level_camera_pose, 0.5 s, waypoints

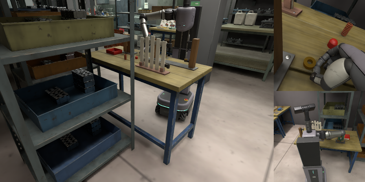R 80 475 1642, 25 88 -40, -85 0 -52, 0, tips 15 32 90, 16 45 92, 6 37 62, -9 34 55. Base. Camera 1273, 0 46 89, 100 -1 0
R520619660525588460415500448000t500500500i500500500m500500500r500500500 B500500500

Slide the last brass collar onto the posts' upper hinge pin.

R520618659527588461418500443022t499483500i498517500
